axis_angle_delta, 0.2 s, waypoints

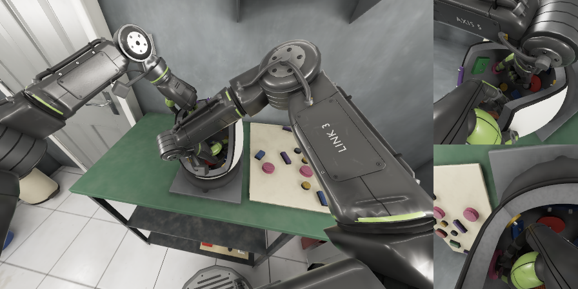R 464 -162 159, 39 -92 4, 4 -3 -100, 0, tips 14 37 124, 16 57 125, 7 43 74, -10 40 66, -21 39 60. L 535 -18 249, 42 1 -91, 47 86 23, 26, tips 14 -22 124, 23 -63 125, 5 -63 126, -10 -43 56, -22 -41 51. Base. Camera 106 -21 510, 71 -18 -68, -24 -97 0

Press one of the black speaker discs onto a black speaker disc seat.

right position: -0.3 -0.4 0.0; rotation: -0.65 0.12 -0.75 0.3; thumb: 0.1 0.0 0.0; index: -0.1 0.0 0.0; middle: 0.0 0.0 0.0; ring: 0.0 0.0 0.0; little: 0.0 0.0 -0.1
left position: 0.2 0.7 0.0; rotation: 0.81 -0.53 0.24 0.5; gripper: 1.1; thumb: 0.9 -5.5 -3.1; index: -0.4 2.6 -1.2; middle: 0.0 2.5 -1.4; ring: 0.0 0.1 0.0; little: 0.1 0.1 0.1
base: 0.0 0.0 0.0
